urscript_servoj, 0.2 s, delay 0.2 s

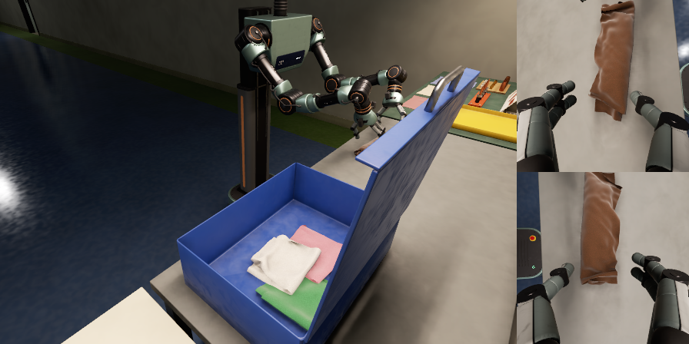R joints 39 -5 76 21 -104 8, 631 -104 904, 14 42 -90, 99 0 15, 84, tips 0 -51 146, 12 49 147, -12 49 147. L joints 35 -5 79 27 -96 4, 640 84 904, 25 -51 -82, -95 1 -30, 79, tips 0 49 146, 12 -48 148, -12 -47 147. Torso joints 689. Base. Camera 1051 -1263 1458, -56 63 -54, 74 67 0
servoj([0.6864, -0.0842, 1.3215, 0.3686, -1.8154, 0.1412]) # right
rq_move(86) # right
set_thumb([0.000, -0.051, 0.146]) # right
set_index([0.012, 0.049, 0.147]) # right
set_middle([-0.012, 0.049, 0.147]) # right
servoj([0.6147, -0.0813, 1.3826, 0.4649, -1.6732, 0.0659]) # left
rq_move(95) # left
set_thumb([0.000, 0.049, 0.146]) # left
set_index([0.012, -0.048, 0.148]) # left
set_middle([-0.012, -0.047, 0.147]) # left
set_torso([0.689])
set_base([0.000, 0.000, 0.0000])

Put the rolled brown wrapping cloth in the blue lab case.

servoj([0.6980, -0.0957, 1.3012, 0.3270, -1.8311, 0.1480]) # right
rq_move(53) # right
set_thumb([0.000, -0.060, 0.146]) # right
set_index([0.012, 0.058, 0.147]) # right
set_middle([-0.012, 0.058, 0.147]) # right
servoj([0.6570, -0.1079, 1.3341, 0.3783, -1.7228, 0.0913]) # left
rq_move(54) # left
set_thumb([0.000, 0.059, 0.145]) # left
set_index([0.012, -0.058, 0.146]) # left
set_middle([-0.012, -0.058, 0.146]) # left
